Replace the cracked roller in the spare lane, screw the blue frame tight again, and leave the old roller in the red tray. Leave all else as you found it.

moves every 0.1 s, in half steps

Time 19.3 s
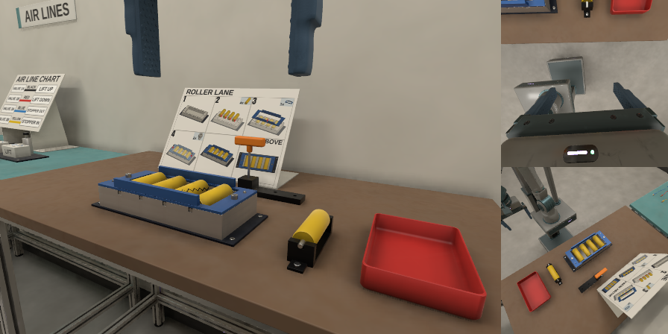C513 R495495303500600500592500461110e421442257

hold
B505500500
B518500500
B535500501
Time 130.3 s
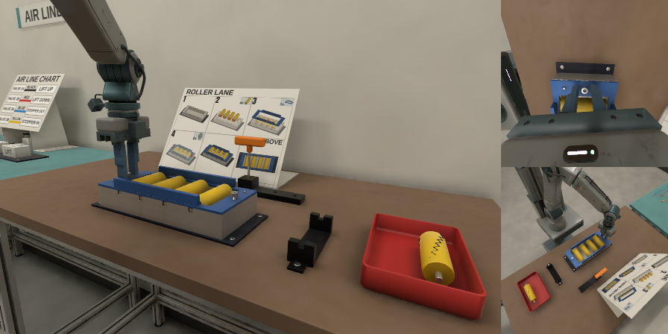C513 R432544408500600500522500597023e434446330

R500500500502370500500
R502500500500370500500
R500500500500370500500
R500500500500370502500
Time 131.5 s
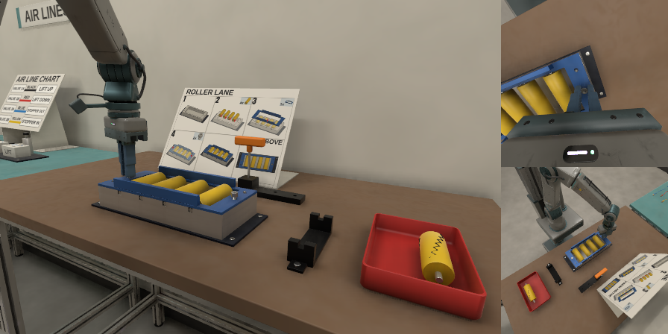C513 R432544409500600500434500575011e438446330

R500500498500630500500
R500500498500630500500
R500500498498630500500
R500500498498630500500
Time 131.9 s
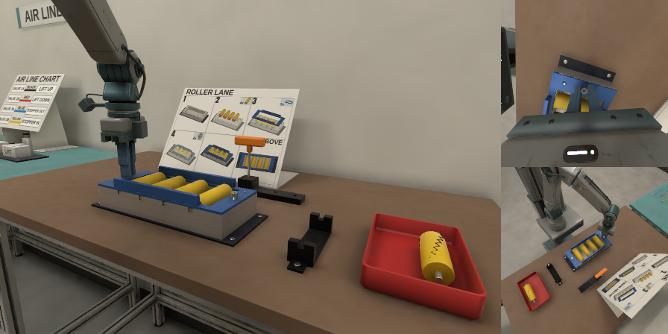C513 R432544409500600500518500598011e435446330

R500500498498630500500
R500500498498630500500
R500500498498630500500
R500500498498630500500
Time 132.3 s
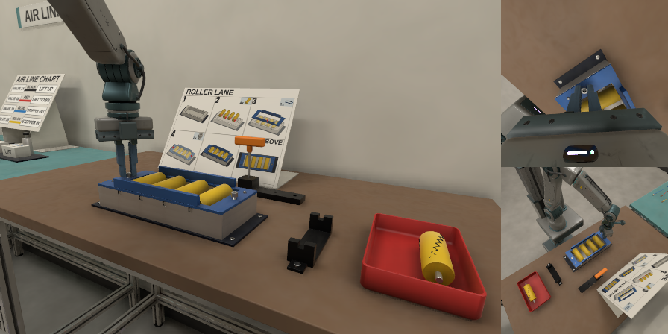C513 R432544409500600500588500548011e432446330

R500500500498630500500
R500500500498630500500
R500498500500630500500
R500498500500630500500
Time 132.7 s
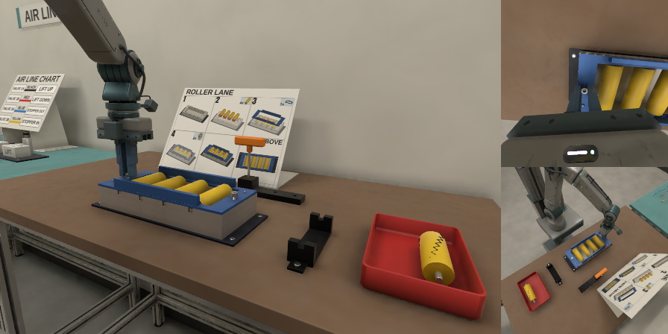C513 R432544409500600500592500461011e430446331

R500498500500630500500
R500498500500630500500
R500498500500630498500
R500498500500630498500
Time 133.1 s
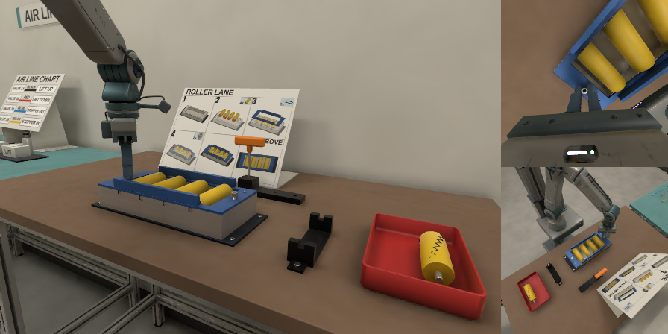C513 R432544409500600500527500404011e428446331

R500498500500630500500
R500498500500630500500
R500498500500630500500
R500498500500630500500
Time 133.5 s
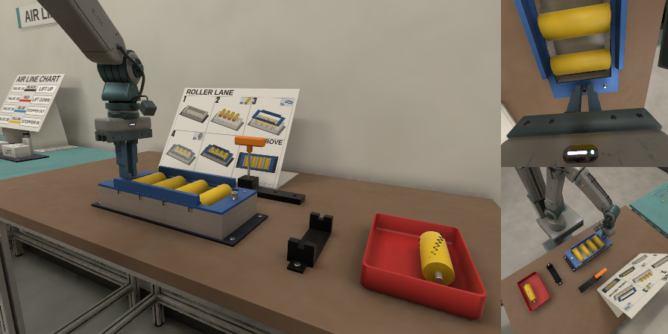C513 R432544409500600500442500419011e426446331

R500498500500622500500
R500498500500582500500
hold
hold
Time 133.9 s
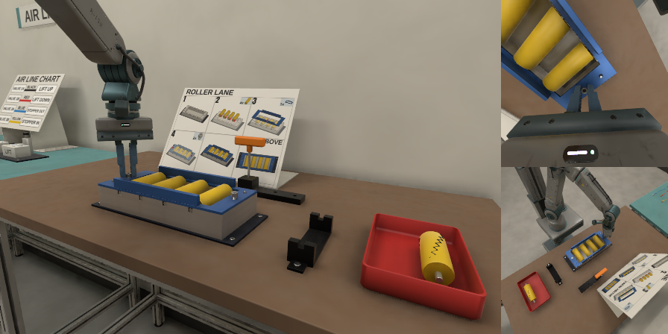C513 R432544409500600500411499454011e424446331

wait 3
R498496500
hold
hold
R498496500500450500514
R500496500500402500512
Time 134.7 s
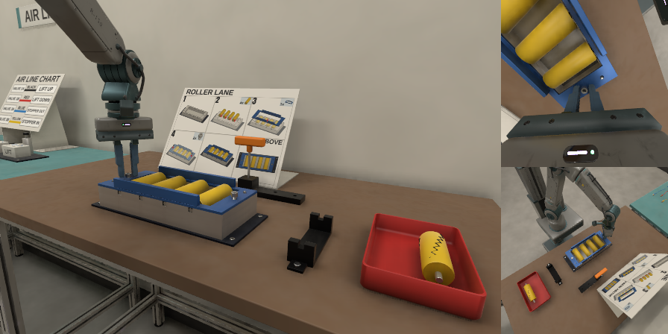C513 R431544409500600500423500437025e424446331

R500496500500372500500
R502500498500370500500
R500500500500370500500
R500500498500370502500
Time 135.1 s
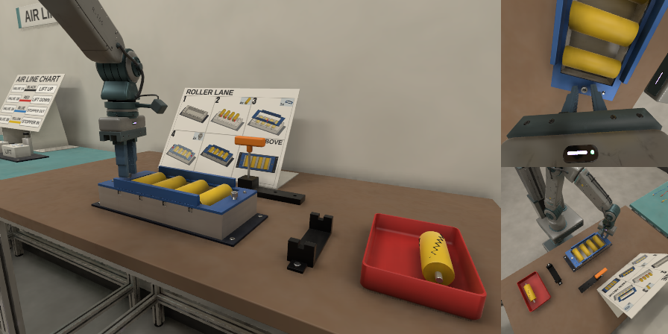C513 R432543409500600500500500400023e427446331

R500500500500370502500
R502500498500370500500
R500500500500370500500
R500500500500370500500
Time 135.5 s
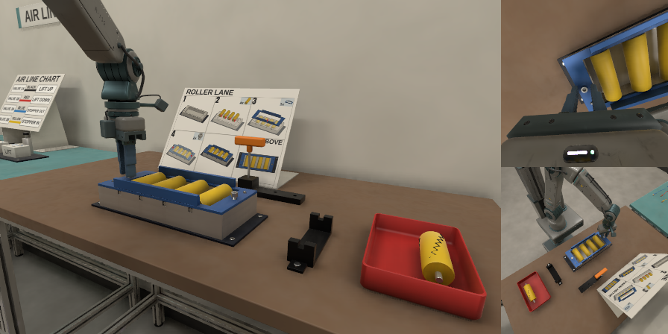C513 R432543408500600500578500438023e429446330

R500500500500370500500
R500500500500370500500
R500500500500370500500
R500500500500370500500
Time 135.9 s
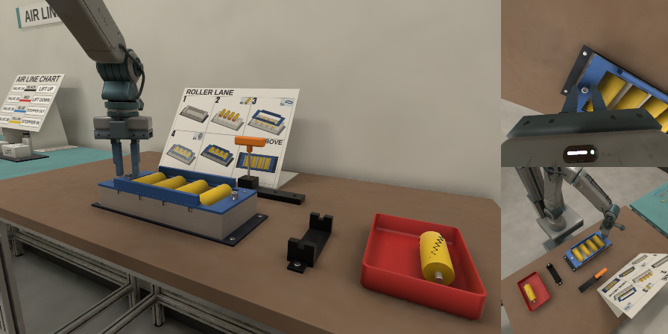C513 R432543409500600500597500522023e431446330

R502500498500370500500
R500500498500370500500
R500500500500370500500
R500500500500370500500
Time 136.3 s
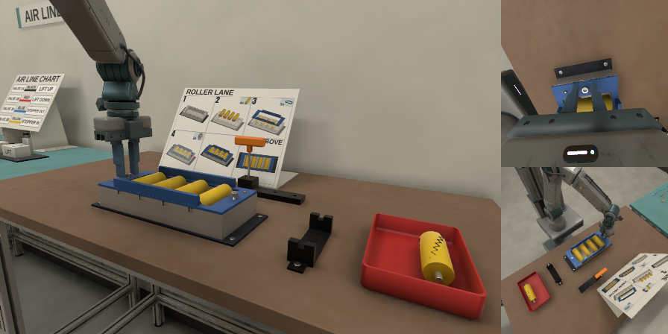C513 R432543408500600500543500590023e434446330

R502500500500370500500
R500500500500370500500
R500500500500370500500
R500500500500370500500
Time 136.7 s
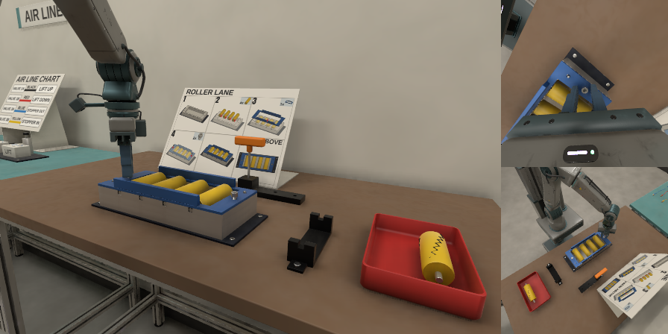C513 R432543408501600500457500590023e436446330

R502500500500370502500
R500500500500378502500
R500500500502420500500
R500500500502466500500
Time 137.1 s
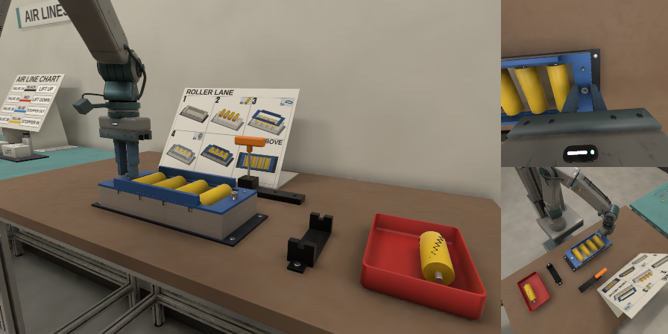C513 R432544408500600500409500542023e439446330

R500498500
hold
hold
R500500498500550500477
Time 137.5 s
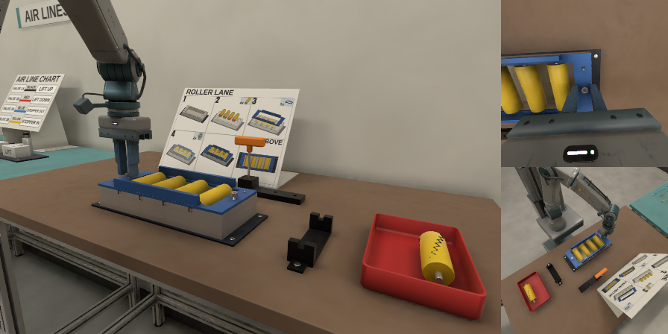C513 R432543408500600500410500543023e439446330

R500500500498600500500
R500500500498628500500
R502500500500630500500
R502500500500630498500
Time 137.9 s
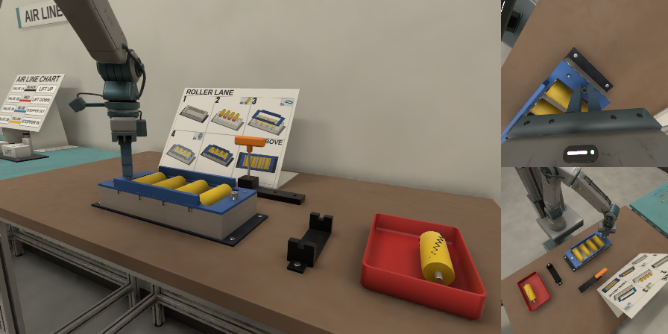C513 R432543409500600500473500596010e437446330

R500500498500630500500
R500500498498630500500
R500500498498630500500
R500500498498630500500
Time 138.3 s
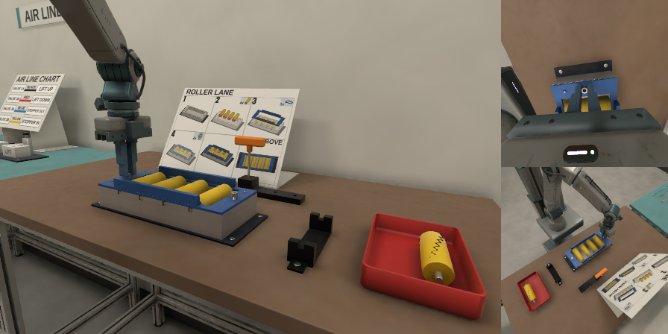C513 R432543409500600500559500581010e434446330

R500500498498630500500
R500500498498630500500
R500500498498630500500
R500500498498630500500
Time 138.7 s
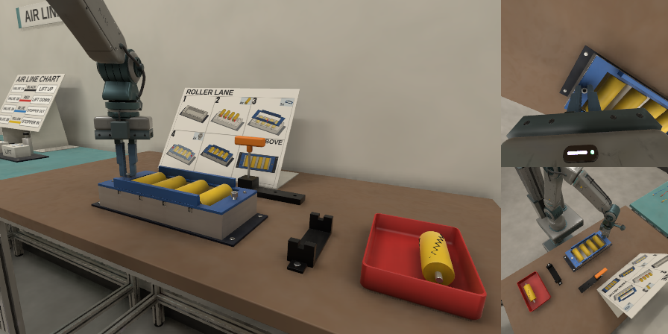C513 R432543409500600500600500505010e431446330

R500500498498630500500
R500500498500630500500
R498500498500630500500
R498500498500630500500
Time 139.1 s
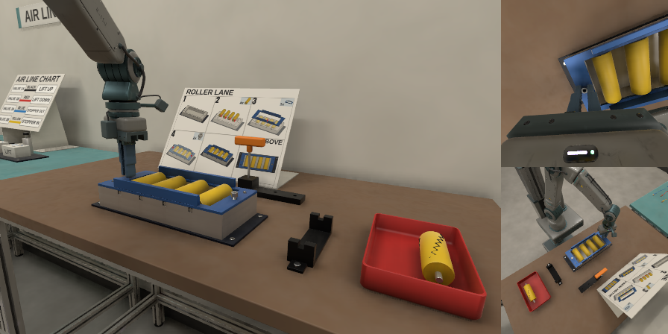C513 R432543409500600500566500425010e429446330

R498500498498630500500
R498500500498630500500
R498500500500630500500
R498500500500630500500
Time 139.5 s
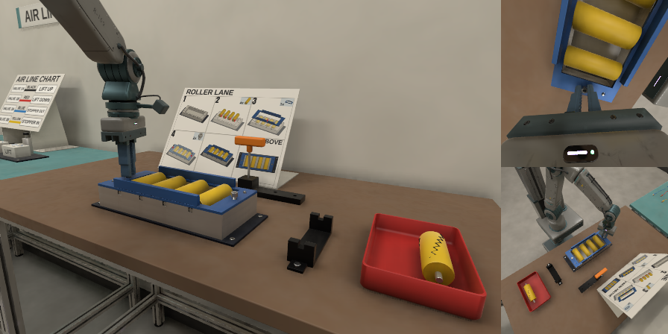C513 R432543409500600500483500401010e427446331

R498500500500626500500
R500500500500470500500
hold
hold
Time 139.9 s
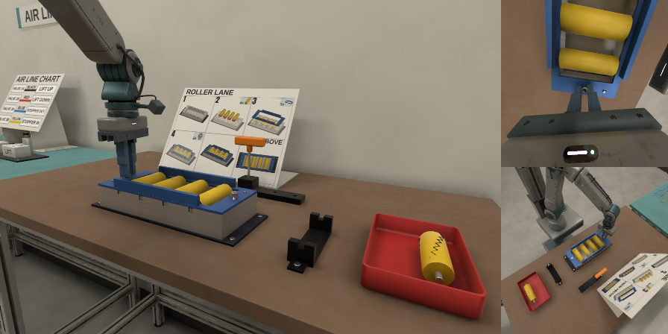C513 R432543409500600500484500401011e426446331

hold
hold
R500500500500470500515
R500498500500440500500
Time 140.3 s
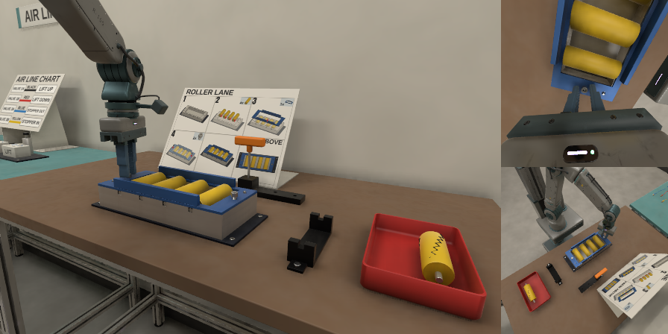C513 R432544409500600500497500400025e427446331

R500486500500414500500
R504470498500404500500
R515458493500396500500
R531456484500394500500
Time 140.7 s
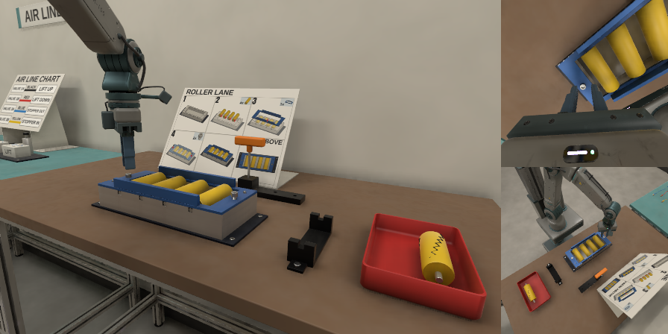C513 R434538408500600500560500420025e428445328

R560470471500392500500
R588490455500392500500
R607502446498394500500
R609504444498394500500
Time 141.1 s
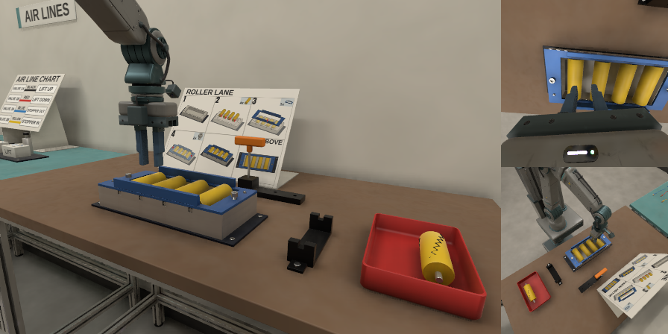C513 R451535399500600500598500480025e432443321

R609504444500394500500
R609506444500394500500
R609504444500394498500
R609504446500392498500
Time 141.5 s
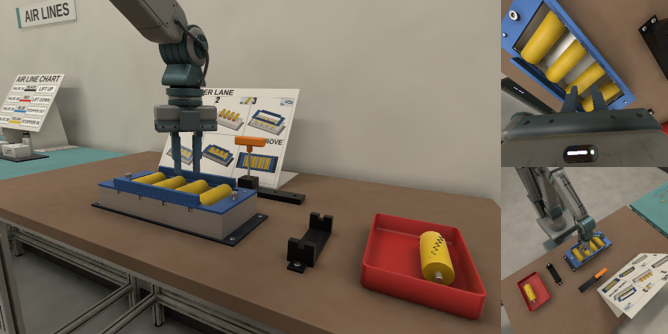C513 R473536388500600500586500551025e436442317

R609504446500394500500
R602506448500398500500
R586504457500416498500
R563502467500436498500
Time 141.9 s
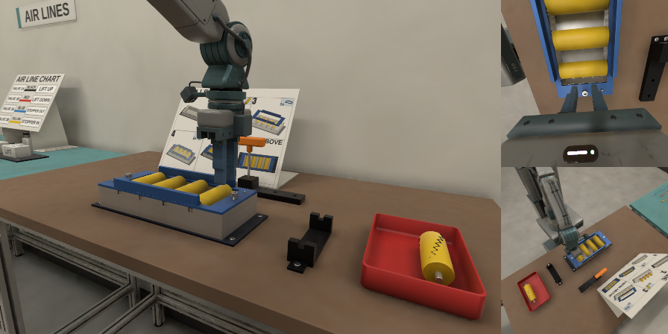C513 R491537379500600501539500592025e440443317

R533502483500464498500
R513502493
hold
hold
hold
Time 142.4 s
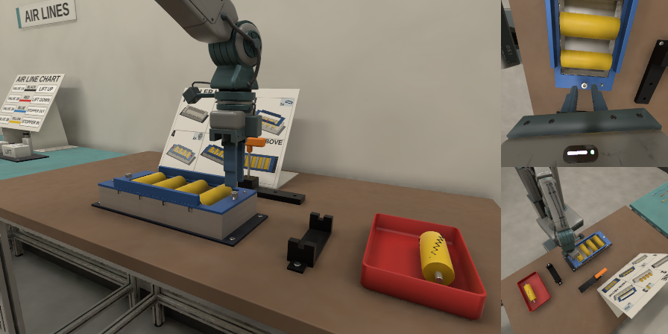C513 R494537377500600501529499596025e442443317

hold
hold
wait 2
R500506500500468500500
R500512500500434500500
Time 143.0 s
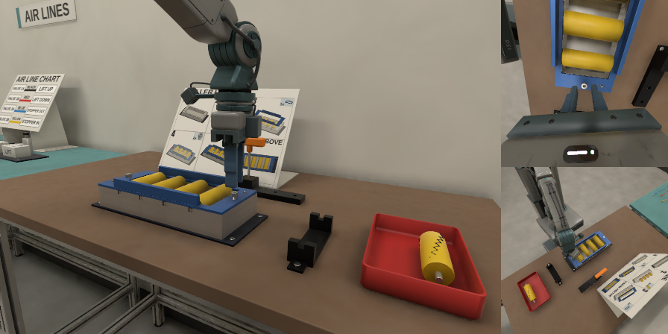C513 R494538377500600501516499599025e442443317

R500518500500414502500
R502520500500412500500
R502524500500424500500
R500526498500442500500
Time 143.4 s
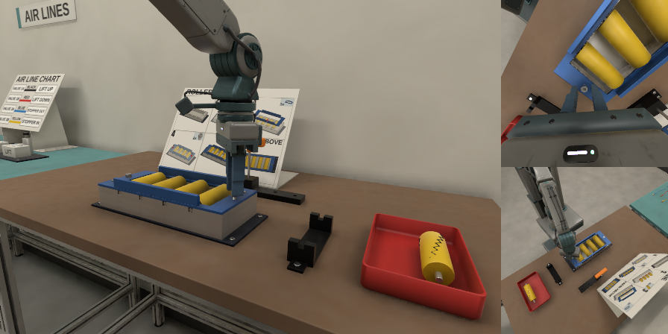C513 R494542377500600500462500592025e444444318

R500518498500468500500
R500508500
hold
hold
R500500500500500500474
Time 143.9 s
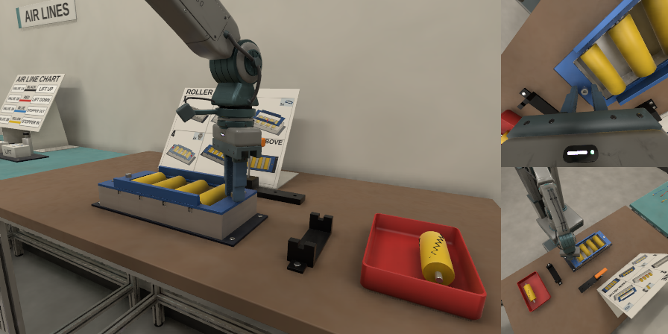C513 R494544377500600500453500588025e444444318

hold
hold
hold
R500500500500512500500
